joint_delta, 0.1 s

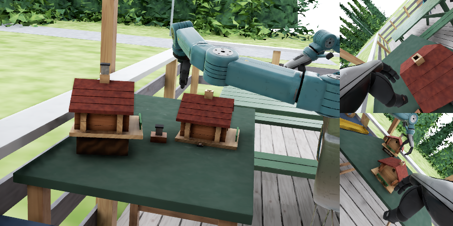R joints 113 61 -82 124 93 -67 22, 449 -170 223, 1 0 -100, 70 71 0, 61, tips 15 9 125, 21 85 126, 4 84 125. L joints 106 29 -78 53 100 -71 -23, 676 195 221, 1 0 -100, -69 72 0, 48, tips 15 -16 125, 21 -78 125, 4 -78 125. Torso joints 251. Base. Camera -364 1197 497, 71 -65 -27, -65 -75 8

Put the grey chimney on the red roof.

R501500501500501499500501t500500500i500500500m500500500 L487521479458522520451501t500500500i500500500m500499500 B500500500
